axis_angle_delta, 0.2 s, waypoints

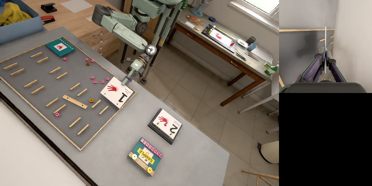R 730 265 914, 86 -2 -50, 50 -1 86, 1. Base. Camera 1180 486 1554, -58 -14 -80, -56 79 26

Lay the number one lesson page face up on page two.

position: -1.4 5.3 0.1; rotation: 0.18 -0.97 0.18 0.8; gripper: 0.0
